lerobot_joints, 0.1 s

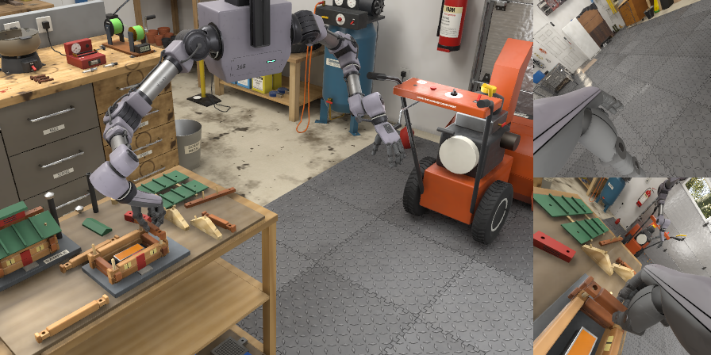R joints 12 56 76 92 -103 -116, 386 -541 855, 16 4 -99, -29 96 0, 11, tips 15 34 124, 22 61 126, 5 61 125, -12 43 55, -28 40 51. L joints -48 57 117 8 -30 50, 303 443 778, 0 0 -100, -100 0 0, 96, tips 15 12 123, 26 -105 124, 5 -106 125, -16 -106 122, -40 -102 103. Torso joints 444. Base. Camera 1691 -905 1755, -75 44 -49, 51 86 -1
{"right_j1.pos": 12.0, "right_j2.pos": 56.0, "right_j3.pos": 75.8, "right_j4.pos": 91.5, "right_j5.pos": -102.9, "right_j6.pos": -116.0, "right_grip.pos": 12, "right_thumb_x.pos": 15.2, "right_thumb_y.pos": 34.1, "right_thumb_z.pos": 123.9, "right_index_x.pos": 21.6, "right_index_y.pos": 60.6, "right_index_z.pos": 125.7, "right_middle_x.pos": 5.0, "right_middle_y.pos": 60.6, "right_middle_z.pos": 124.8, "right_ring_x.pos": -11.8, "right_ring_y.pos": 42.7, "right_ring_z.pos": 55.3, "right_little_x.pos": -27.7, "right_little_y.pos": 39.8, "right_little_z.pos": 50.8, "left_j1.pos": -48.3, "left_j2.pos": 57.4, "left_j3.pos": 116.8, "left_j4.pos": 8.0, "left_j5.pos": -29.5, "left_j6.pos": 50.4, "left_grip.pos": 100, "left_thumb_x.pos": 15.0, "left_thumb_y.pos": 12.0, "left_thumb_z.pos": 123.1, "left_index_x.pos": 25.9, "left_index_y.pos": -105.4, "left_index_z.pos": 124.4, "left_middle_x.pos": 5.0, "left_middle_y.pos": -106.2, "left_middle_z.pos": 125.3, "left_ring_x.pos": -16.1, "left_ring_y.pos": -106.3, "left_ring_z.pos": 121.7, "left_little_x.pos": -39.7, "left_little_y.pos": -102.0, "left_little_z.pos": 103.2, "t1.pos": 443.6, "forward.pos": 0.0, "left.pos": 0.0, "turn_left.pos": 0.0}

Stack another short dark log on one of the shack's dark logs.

{"right_j1.pos": 12.1, "right_j2.pos": 55.8, "right_j3.pos": 75.6, "right_j4.pos": 91.2, "right_j5.pos": -102.9, "right_j6.pos": -116.2, "right_grip.pos": 0, "right_thumb_x.pos": 21.4, "right_thumb_y.pos": 71.3, "right_thumb_z.pos": 104.8, "right_index_x.pos": 19.7, "right_index_y.pos": 38.7, "right_index_z.pos": 116.4, "right_middle_x.pos": 5.0, "right_middle_y.pos": 42.0, "right_middle_z.pos": 115.6, "right_ring_x.pos": -11.5, "right_ring_y.pos": 41.9, "right_ring_z.pos": 55.9, "right_little_x.pos": -27.5, "right_little_y.pos": 39.9, "right_little_z.pos": 50.7, "left_j1.pos": -48.2, "left_j2.pos": 57.4, "left_j3.pos": 116.8, "left_j4.pos": 8.0, "left_j5.pos": -29.6, "left_j6.pos": 50.4, "left_grip.pos": 100, "left_thumb_x.pos": 15.0, "left_thumb_y.pos": 12.0, "left_thumb_z.pos": 123.1, "left_index_x.pos": 25.9, "left_index_y.pos": -105.4, "left_index_z.pos": 124.4, "left_middle_x.pos": 5.0, "left_middle_y.pos": -106.2, "left_middle_z.pos": 125.3, "left_ring_x.pos": -16.1, "left_ring_y.pos": -106.3, "left_ring_z.pos": 121.7, "left_little_x.pos": -39.7, "left_little_y.pos": -102.0, "left_little_z.pos": 103.2, "t1.pos": 443.5, "forward.pos": -0.1, "left.pos": -0.2, "turn_left.pos": 0.0}
